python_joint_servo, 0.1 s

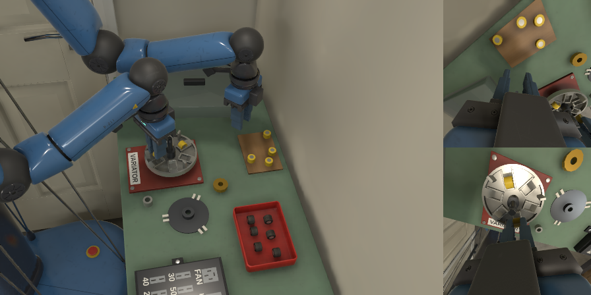R joints -48 15 94 0 -108 -2, 376 113 91, 0 0 -100, 77 -64 0, 14. L joints 6 20 85 2 -103 -30, 556 254 81, 2 -4 -100, -42 -91 3, 29. Torso joints 777. Base. Camera 603 -538 908, -7 64 -76, 99 16 3
right.servo_j([-0.838, 0.259, 1.633, 0.002, -1.892, -0.036])
right.gripper.move(0.014)
left.servo_j([0.101, 0.341, 1.482, 0.043, -1.806, -0.524])
left.gripper.move(0.029)
torso.move(0.777)
base.move(0.000, 0.000, 0.000)

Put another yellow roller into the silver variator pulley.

right.servo_j([-0.839, 0.247, 1.582, 0.004, -1.825, -0.035])
right.gripper.move(0.000)
left.servo_j([0.086, 0.364, 1.445, 0.006, -1.807, -0.489])
